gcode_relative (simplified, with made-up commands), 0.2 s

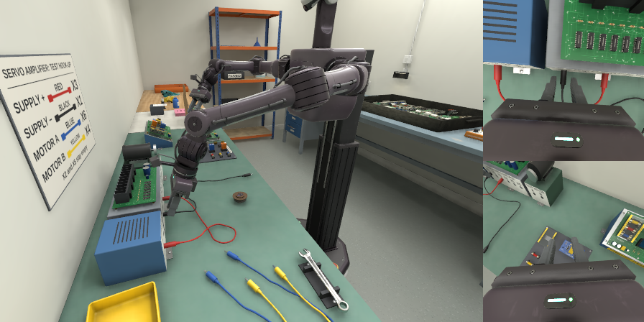R 554 -323 225, 55 39 -74, 58 -82 0, 32. L 695 271 69, 39 1 -92, 1 -100 0, 28. Base. Camera 662 891 505, -27 -86 -43, -96 29 0

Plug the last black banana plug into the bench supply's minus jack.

T2 G91 G1 X-15.2 Y-8.8 Z12.8 A0.0 B0.0 C-5.6 S27.6
